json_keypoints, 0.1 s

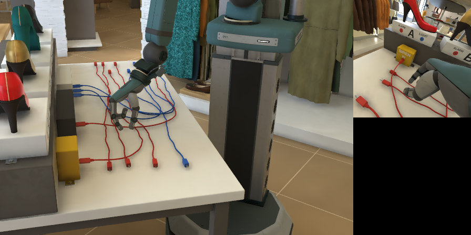R 571 -195 84, 30 24 -92, 62 -78 0, 7, tips 15 31 124, 16 62 124, 6 43 73. Base. Camera 1583 372 628, -85 -34 -41, -38 93 2
{"arm": {"points": [534.1, -224.1, 194.6, 562.4, -184.3, 84.2, 578.8, -205.1, 84.1], "thumb": [15.3, 30.9, 123.8], "index": [15.9, 61.6, 124.4], "middle": [6.2, 43.3, 73.3]}, "base": [0.0, 0.0, 0.000]}

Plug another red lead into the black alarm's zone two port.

{"arm": {"points": [523.2, -224.0, 174.2, 556.8, -185.9, 65.0, 569.4, -202.7, 65.0], "thumb": [15.7, 36.6, 122.4], "index": [16.3, 56.0, 123.1], "middle": [6.2, 43.8, 72.0]}}
